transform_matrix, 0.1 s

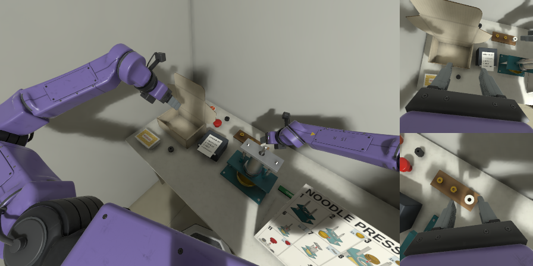R 617 -150 110, 46 16 -87, 33 -94 1, 52. L 501 276 323, 46 -20 -87, -39 -92 0, 64. Base. Camera 121 25 694, 58 20 -79, 33 -94 0
right matrix: 0.823 0.331 0.462 0.617 0.292 -0.943 0.157 -0.150 0.487 0.006 -0.873 0.110; gripper: 0.052
left matrix: 0.798 -0.389 0.461 0.501 -0.336 -0.921 -0.196 0.276 0.501 0.002 -0.865 0.323; gripper: 0.064
base: 0.000 0.000 0.000

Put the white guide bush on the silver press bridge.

right matrix: 0.824 0.298 0.481 0.629 0.260 -0.954 0.145 -0.152 0.502 0.006 -0.865 0.078
left matrix: 0.798 -0.389 0.461 0.500 -0.336 -0.921 -0.196 0.276 0.501 0.002 -0.866 0.324
